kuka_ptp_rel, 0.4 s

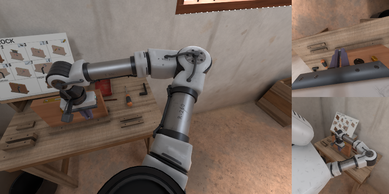R joints 33 107 -83 126 -78 85 -97, 581 204 197, 9 1 -100, -17 98 -1, 7. Torso joints 690. Base. Camera 250 -7 642, 68 -6 -73, -9 -100 0

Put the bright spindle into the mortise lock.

PTP_REL {A1 -1.93, A2 0.78, A3 0.77, A4 -2.04, A5 1.20, A6 0.80, A7 0.06}
GRIP(0.4)
